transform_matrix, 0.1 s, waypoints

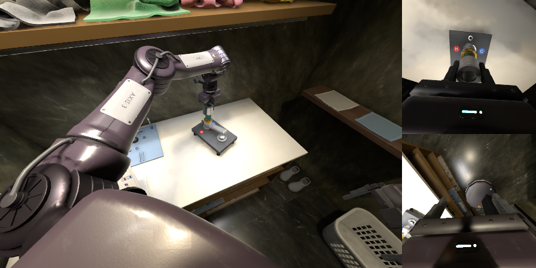R 356 -301 294, 0 0 -100, -87 -50 0, 110. L 650 276 201, -1 0 -100, 95 -32 -1, 47. Base. Camera 124 36 686, 56 31 -77, 48 -88 0
right matrix: 0.501 -0.865 0.001 0.356 -0.865 -0.502 0.000 -0.301 0.001 -0.001 -1.000 0.294; gripper: 0.110
left matrix: 0.320 0.947 -0.005 0.650 0.947 -0.320 0.003 0.276 0.001 -0.006 -1.000 0.201; gripper: 0.047
base: 0.000 0.000 0.000

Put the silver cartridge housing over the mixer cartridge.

right matrix: 0.503 -0.864 0.002 0.356 -0.864 -0.503 -0.003 -0.302 0.003 0.000 -1.000 0.294
left matrix: 0.321 0.947 -0.003 0.651 0.947 -0.321 0.003 0.276 0.001 -0.004 -1.000 0.195; gripper: 0.037
